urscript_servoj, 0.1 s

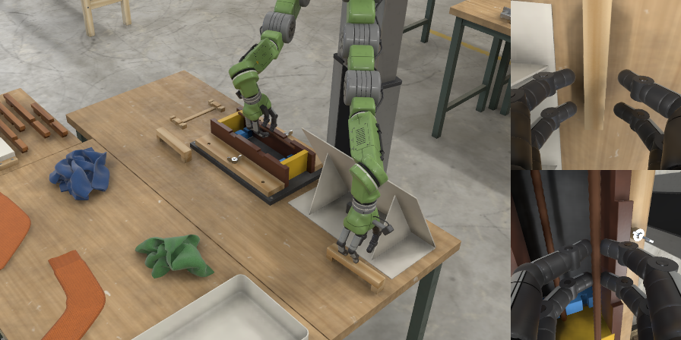R joints -43 -3 56 38 134 143 -27, 327 87 111, -35 -9 -93, -90 -25 36, 4, tips 19 -10 146, 18 10 146, -18 10 147, -18 -10 146. L joints 61 36 20 28 149 101 -75, 349 690 92, 0 0 -100, 95 30 0, 39, tips 19 28 146, 18 -27 146, -18 -27 146, -18 27 146. Torso joints 828. Base. Camera 1127 1676 1273, -35 -72 -60, -90 43 1
servoj([-0.7428, -0.0578, 0.9848, 0.6717, 2.3461, 2.4894, -0.4680]) # right
rq_move(247) # right
set_thumb([0.019, -0.010, 0.146]) # right
set_index([0.018, 0.010, 0.146]) # right
set_middle([-0.018, 0.010, 0.147]) # right
set_ring([-0.018, -0.010, 0.146]) # right
servoj([1.0720, 0.6290, 0.3526, 0.4808, 2.6010, 1.7575, -1.3110]) # left
rq_move(176) # left
set_thumb([0.019, 0.028, 0.146]) # left
set_index([0.018, -0.027, 0.146]) # left
set_middle([-0.018, -0.027, 0.146]) # left
set_ring([-0.018, 0.027, 0.146]) # left
set_torso([0.828])
set_base([0.000, 0.000, 0.0000])

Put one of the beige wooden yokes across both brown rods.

servoj([-0.7435, -0.0312, 0.9135, 0.6878, 2.3884, 2.4305, -0.4294]) # right
rq_move(255) # right
set_thumb([0.019, 0.003, 0.140]) # right
set_index([0.018, -0.008, 0.137]) # right
set_middle([-0.018, -0.010, 0.137]) # right
set_ring([-0.018, 0.008, 0.137]) # right
servoj([1.0719, 0.6273, 0.3541, 0.4817, 2.6004, 1.7587, -1.3115]) # left
rq_move(165) # left
set_thumb([0.019, 0.030, 0.146]) # left
set_index([0.018, -0.030, 0.146]) # left
set_middle([-0.018, -0.030, 0.146]) # left
set_ring([-0.018, 0.030, 0.146]) # left
set_base([0.000, 0.000, -0.0002])
